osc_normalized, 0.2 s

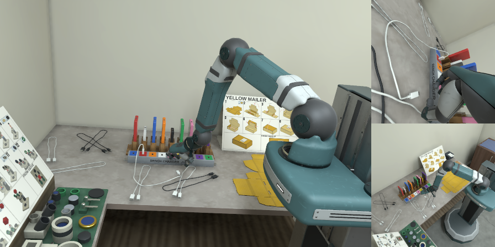R 364 -477 35, -15 -33 -93, 83 -55 6, 17, tips 17 25 106, 17 69 108, 6 44 74. Base. Camera 466 742 707, -9 -93 -37, -99 6 10

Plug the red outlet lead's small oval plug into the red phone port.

[0.001, 0.049, -0.040, -0.118, 0.073, 0.133, 0.65, 0.000, 0.000, 0.000, 0.000, 0.000, 0.000, 0.000, 0.000, 0.000, 0.000, 0.000, 0.000]
